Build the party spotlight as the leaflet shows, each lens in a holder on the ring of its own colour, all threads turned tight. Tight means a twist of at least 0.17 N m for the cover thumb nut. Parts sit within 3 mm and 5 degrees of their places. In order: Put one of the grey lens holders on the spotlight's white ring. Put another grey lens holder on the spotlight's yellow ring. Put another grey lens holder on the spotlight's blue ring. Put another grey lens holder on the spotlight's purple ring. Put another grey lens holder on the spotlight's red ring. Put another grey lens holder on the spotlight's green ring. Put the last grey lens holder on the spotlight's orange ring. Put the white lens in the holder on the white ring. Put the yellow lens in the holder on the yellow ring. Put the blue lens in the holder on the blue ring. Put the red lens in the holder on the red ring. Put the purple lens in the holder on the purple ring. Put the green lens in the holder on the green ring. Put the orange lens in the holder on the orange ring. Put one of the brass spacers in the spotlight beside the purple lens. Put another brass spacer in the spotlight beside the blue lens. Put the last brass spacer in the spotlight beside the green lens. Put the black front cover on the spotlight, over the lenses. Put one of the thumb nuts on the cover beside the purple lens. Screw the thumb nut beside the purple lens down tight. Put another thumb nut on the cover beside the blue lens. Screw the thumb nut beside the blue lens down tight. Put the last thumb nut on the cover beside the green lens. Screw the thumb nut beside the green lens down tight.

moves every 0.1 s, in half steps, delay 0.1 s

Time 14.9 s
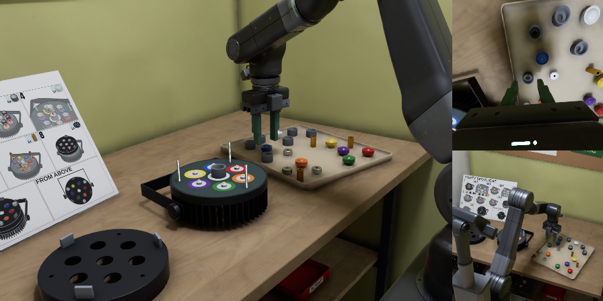C520 R520585507500600500583500555040e556475439

hold
hold
R502518497
R504540498
R504548498
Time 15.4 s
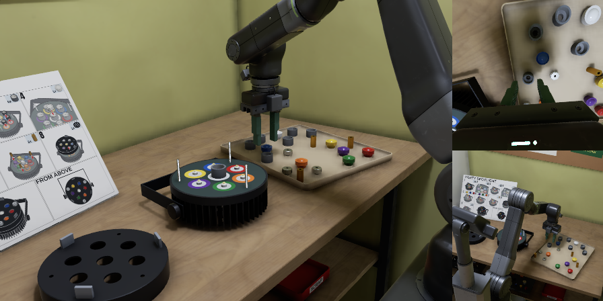C520 R520588507500600500583500555040e554477440

R504544498
R504528495
R502512497
hold
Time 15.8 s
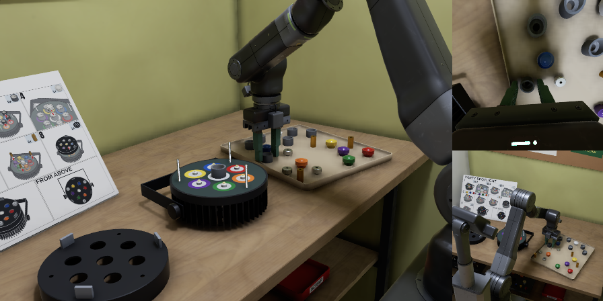C520 R520596507500600500583500555040e552479443

R501500498
hold
hold
R501498498500502500460
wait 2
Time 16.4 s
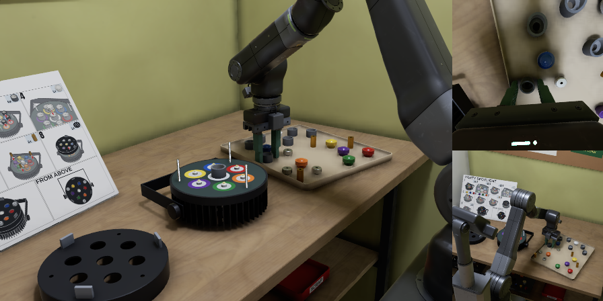C520 R520597507500600500584500554039e552479443

hold
hold
hold
R500486497
R500464497
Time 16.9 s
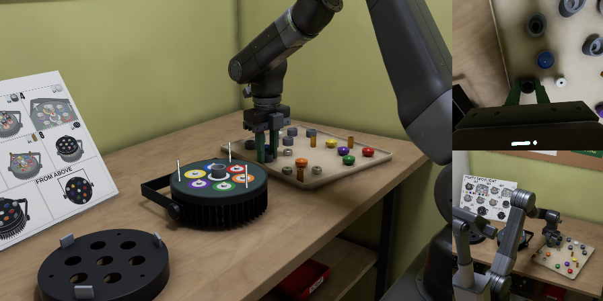C520 R520596507500600500584500554028e553478442

R501436498
R501414498
R500400497
R497396495
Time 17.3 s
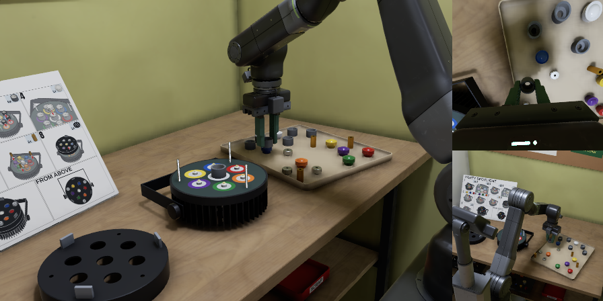C520 R520581507500600500584500554028e558473436

R485412478498496499500
R464442449500492500500
R447470428500490500500
R441488417500488500500
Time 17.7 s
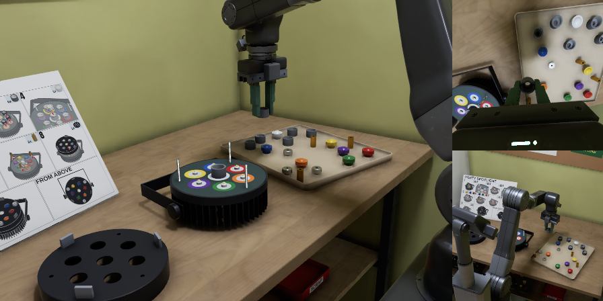C520 R515565500500600501582500558028e560469427

R437498415500488500500
R437500415500488500500
R438500418500488500500
R438500418499488502500
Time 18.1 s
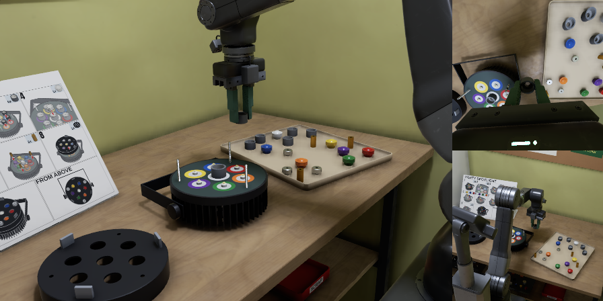C520 R501565481501600501576499565028e558467418

R439498416499488502500
R439498416499488502500
R442504421499488502500
R449510432500490500500
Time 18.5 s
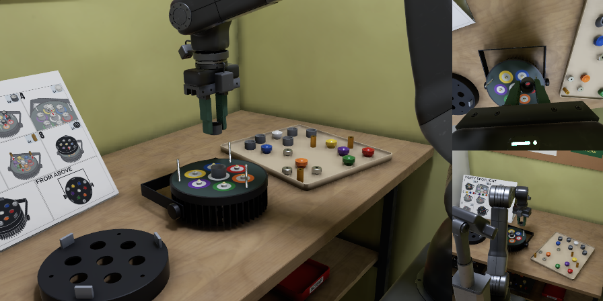C520 R487565463500600501570499571028e554467412

R464522451500494500500
R481536472
R494546488499498502500
R498548496
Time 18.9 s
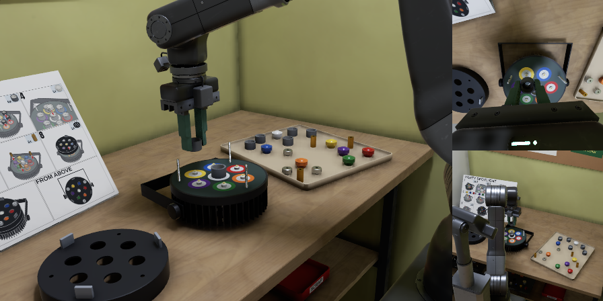C520 R480571454500600501567499574028e549469411

R501538498
R503520500
hold
R503500500
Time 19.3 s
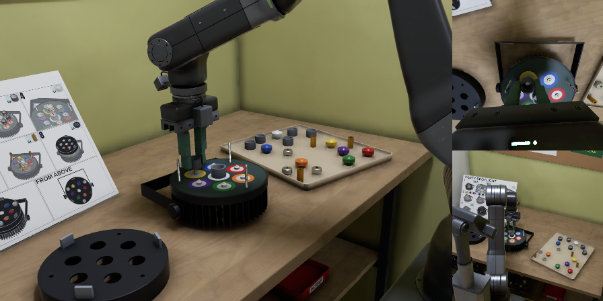C520 R480578454500600501567500575028e547471412

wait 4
R504498501
hold
hold
hold
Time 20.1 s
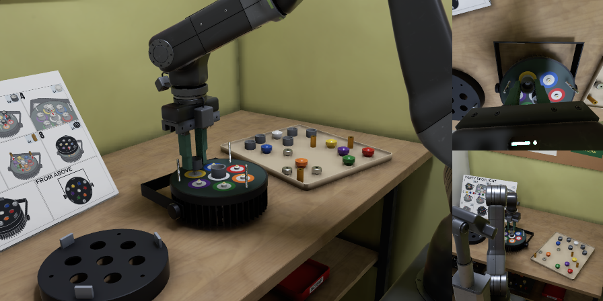C520 R480578454500600501567500575028e547470412

R503504500
R503508500
R501512498
R501512498
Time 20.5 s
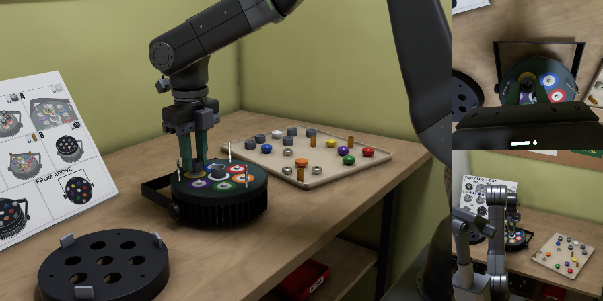C520 R480580454500600501567500575028e546471412

R502508501
R503506500
hold
hold
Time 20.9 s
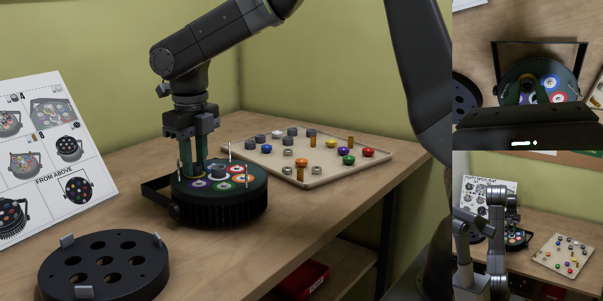C520 R480581454500600501567500575028e545471412

hold
R501500498500500500512
hold
hold
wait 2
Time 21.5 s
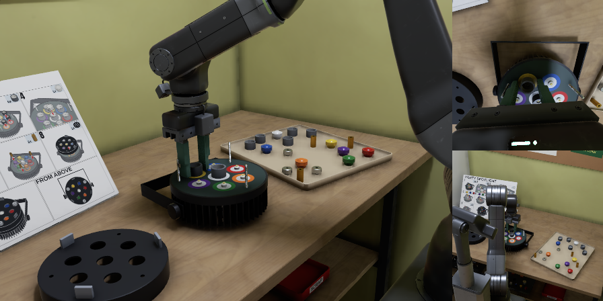C520 R480582454500600500567500575040e545471412

hold
R503484500
R503462500
R505438507
R509420517
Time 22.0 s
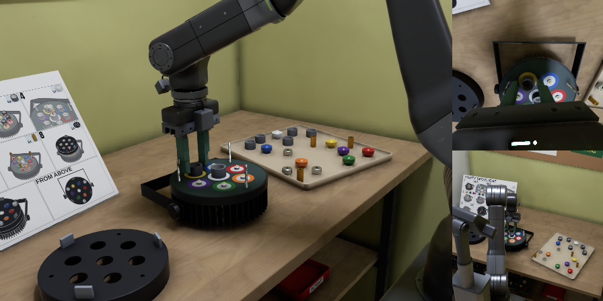C520 R480576454500600501567500575040e548470411

R518430542
R531462573
R539488592
R541500599
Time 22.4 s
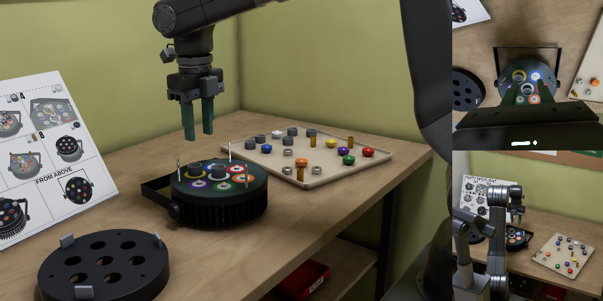C520 R485565466500600500567500575040e552469416

R541504599
R541510596
R540514595
R540520595
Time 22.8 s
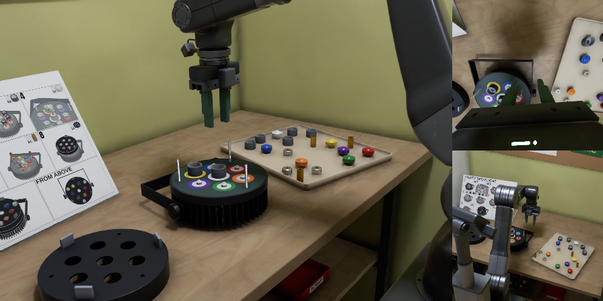C520 R493566488500600500567500575040e551472426

R540524595
R539526592
R539526592
R538526594
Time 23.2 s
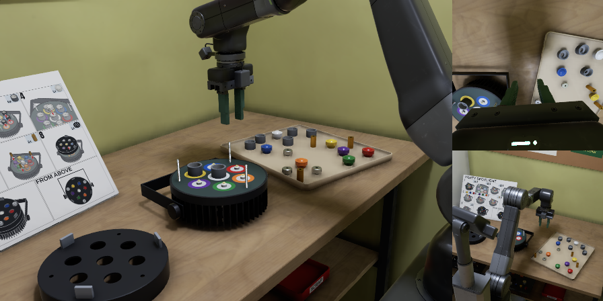C520 R502572509500600500567500575040e549478439

R538528591
R535530584
R529534566
R517542539
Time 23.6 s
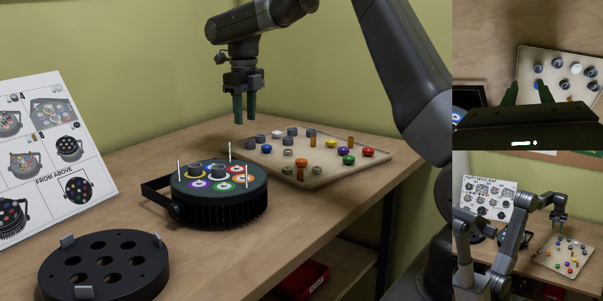C520 R509579528500600500567500575040e548487452

R508536516
R502520504
R501506498
hold
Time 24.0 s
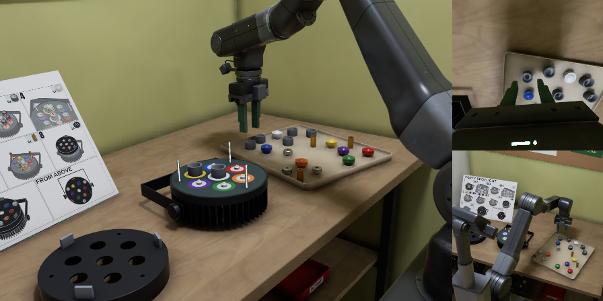C520 R511585532500600500567500575040e548489455

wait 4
R500498497
hold
R500498497
R500498497
hold
hold
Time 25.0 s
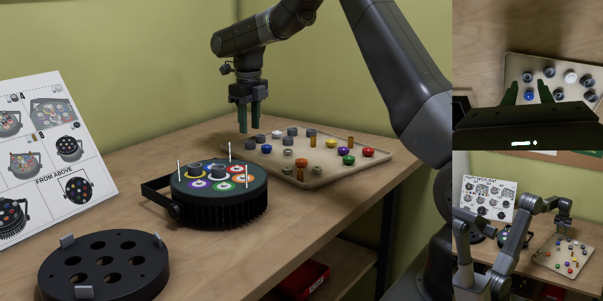C520 R511585532500600500567500575040e547489455

R501518498
R501538498
R501548498
R502544497
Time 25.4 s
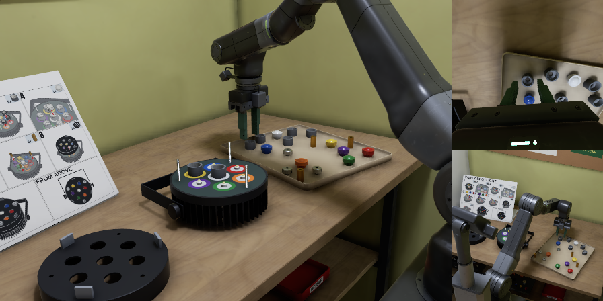C520 R511592532500600500567500575040e546491457

R502528497
R501512498
R501504498
hold
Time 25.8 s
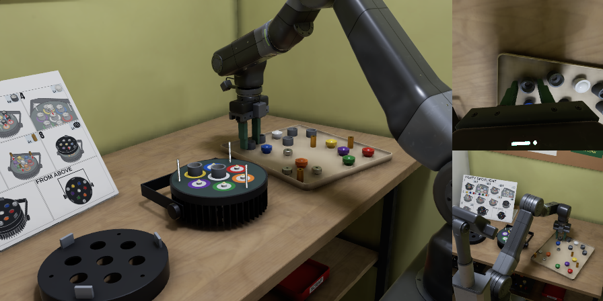C520 R511597532500600500567500575040e545493458

hold
hold
R500498497500500500460
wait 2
R501498498
hold
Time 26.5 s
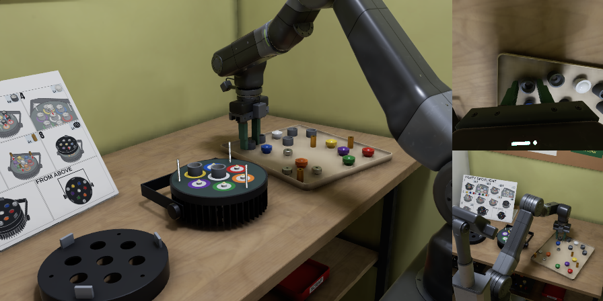C520 R511597532500600500567500575029e545493458

hold
R501484498
R501460498
R497436488
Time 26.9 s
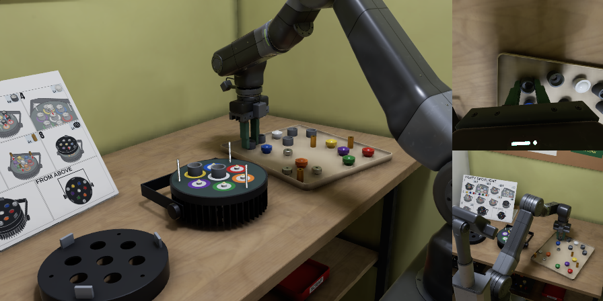C520 R511594532500600500567500575028e546491457

R492418471500502500500
R484418449
R476434425500502500500
R472448409498504499500
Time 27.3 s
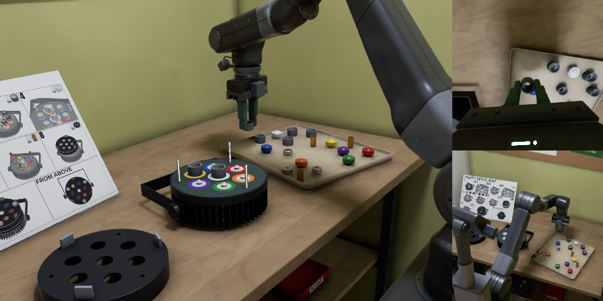C520 R509578524500600501567500574028e549482446

R472452404498504499500
R470458402500504500500
R469462401
R470470400500504500500
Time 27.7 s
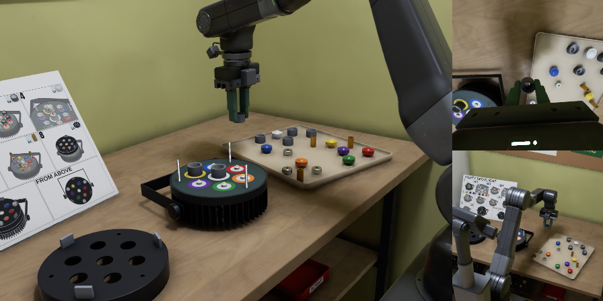C520 R502569503500600501570499572028e552473431

R469478397
R468486396497504500500
R468494396
R470502402499504502500
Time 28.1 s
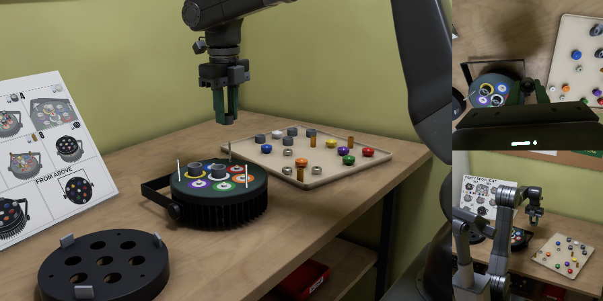C520 R495564481500600501572499570028e555469419

R474508411
R479518433500502500500
R490536461
R496548482
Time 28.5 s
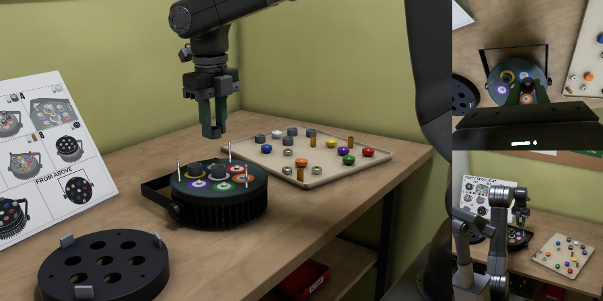C520 R489568464500600501573499568028e554468413

R499550494
R501538498
R503520500
R503508500
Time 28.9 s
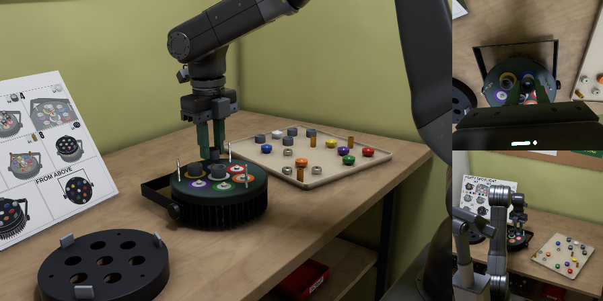C520 R489577462500600500573499568028e551469415

hold
hold
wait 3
R504498501
hold
